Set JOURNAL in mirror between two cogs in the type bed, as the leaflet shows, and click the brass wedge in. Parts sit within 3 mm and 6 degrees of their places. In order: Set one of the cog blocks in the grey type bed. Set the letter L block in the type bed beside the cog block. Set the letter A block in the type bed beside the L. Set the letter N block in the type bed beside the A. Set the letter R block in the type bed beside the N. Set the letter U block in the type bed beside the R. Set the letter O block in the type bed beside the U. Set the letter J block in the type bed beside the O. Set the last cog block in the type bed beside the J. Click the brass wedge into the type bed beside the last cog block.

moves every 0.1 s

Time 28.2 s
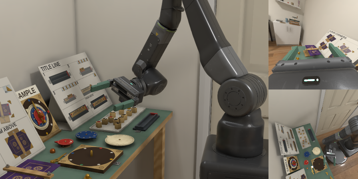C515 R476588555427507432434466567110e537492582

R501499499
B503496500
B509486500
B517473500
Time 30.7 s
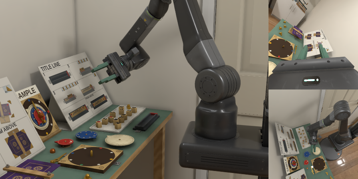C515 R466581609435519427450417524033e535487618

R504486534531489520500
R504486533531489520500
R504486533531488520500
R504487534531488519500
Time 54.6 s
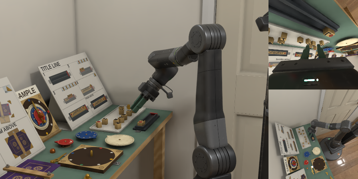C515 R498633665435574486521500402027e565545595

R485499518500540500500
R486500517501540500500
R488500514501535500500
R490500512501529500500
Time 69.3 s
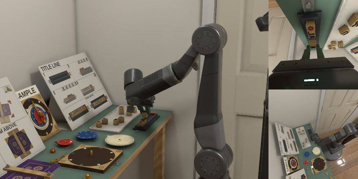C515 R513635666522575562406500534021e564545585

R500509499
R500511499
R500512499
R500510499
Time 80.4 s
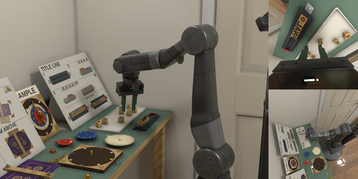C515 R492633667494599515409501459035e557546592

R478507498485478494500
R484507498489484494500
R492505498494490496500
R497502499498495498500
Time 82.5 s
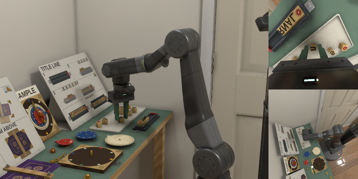C515 R486644666500600501420500440035e544550602

R501503499
hold
hold
R500499500500500500464
hold
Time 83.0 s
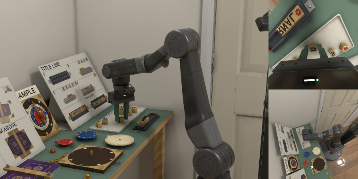C515 R486644666500600501420500440035e544550603

hold
hold
hold
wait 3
R501496499
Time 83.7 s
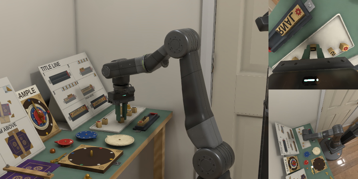C515 R486644667500600500420500440021e544550603

R501491499
R501484499
R501481499
R502482499500497500500
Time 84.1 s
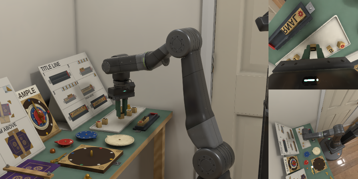C515 R486638666500600501420500440021e545550601

R503485500500493500500
R507490501500485500500
R512494502500476500500
R516497502500469500500
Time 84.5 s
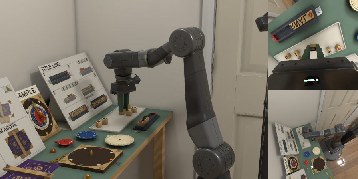C515 R489634667500600500436500423021e548549600

R518498502500465500500
R518499502500463500500
R518500502500463500500
R518500502500463499500
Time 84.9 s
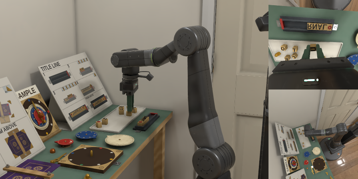C515 R497633668499600500487500401021e552548599

R518499502501463499500
R518499502501462500500
R518499502500462500500
R518499503500463500500
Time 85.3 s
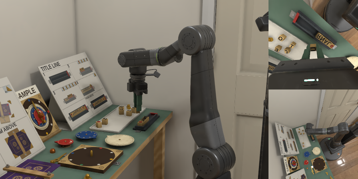C515 R505633670500600500543500410021e556547597

R517500502500463500500
R517502502500464500500
R516504502501466500500
R513505502501472500500
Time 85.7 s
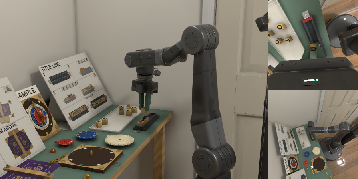C515 R513634671499600500584501446021e559546596

R510505500500480499500
R506503500500488499500
R503501500500494500500
hold
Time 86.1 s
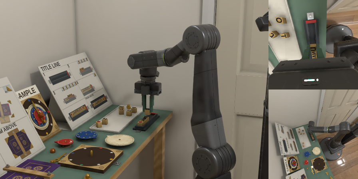C515 R515636672500600500594500465021e559546596

hold
R500500499
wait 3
R500505499
R499510500
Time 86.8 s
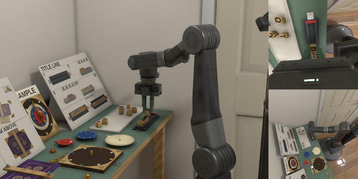C515 R515638671500600500594500465021e559546596

R499511500
R500511499
R500509498
R500507498
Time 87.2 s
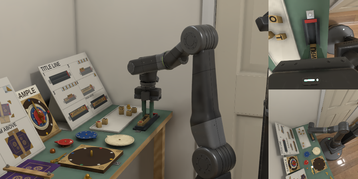C515 R515642671500600500594500465021e558547598

R499504498
R499502498500500500515
R500501498
hold
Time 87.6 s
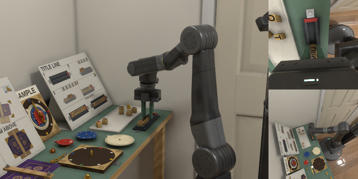C515 R515643671500600500594500465033e557547598

hold
hold
hold
R500496499
R500492499
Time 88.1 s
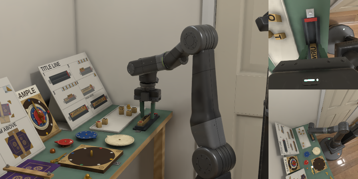C515 R515643671500600500594500465036e558547598

R500488499
R500484500
R500483501500502501500
R500485502499507501500
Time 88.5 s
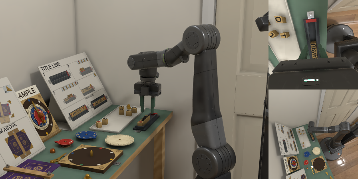C515 R515636671499600500593501463036e559546596

R498489505497517502500
R496494509495526503500
R495497512493534505500
R495499514493539506500
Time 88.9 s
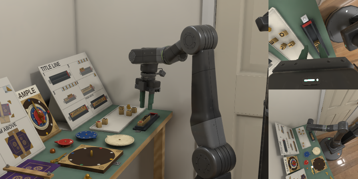C515 R513634676492599493568501426036e558547600

R495500515494540507500
R494499514496540509500
R494499514498541509500
R495499514499541509500
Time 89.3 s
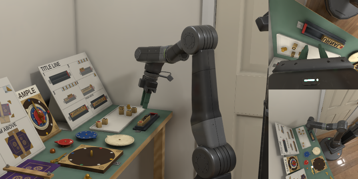C515 R510634683475597498511501401036e558547603

R494499514500541510500
R495499514501541510500
R495499514503540509500
R494499514505540508500
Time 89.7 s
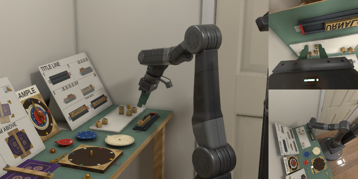C515 R508634689467592519450500413036e561546599

R494499514506541507500
R495500513507541507500
R495500513507538505500
R494499512507535504500
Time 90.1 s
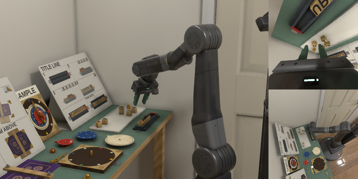C515 R505634696479587545410500457036e560546596

R494499512508534503500
R495499512509534502500
R495500512509535501500
R495501512508536500500
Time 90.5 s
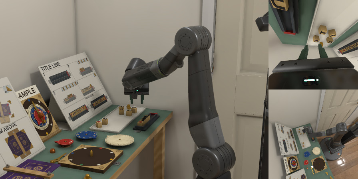C515 R503634701506580560400501509036e553548600

R495501512508535499500
R496501510507529499500
R498500507506521499500
R500500504503512499500
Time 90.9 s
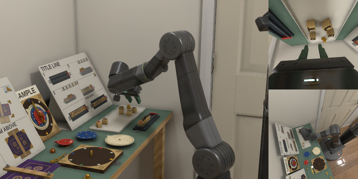C515 R501634705531573560411500546036e540553608

R500500501501505499500
hold
hold
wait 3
R501503499
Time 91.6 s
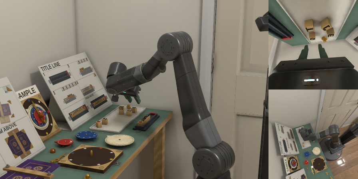C515 R501634706533573560412500548036e538554610

R501506499
R501510500
R501513500
R500513499500499500500
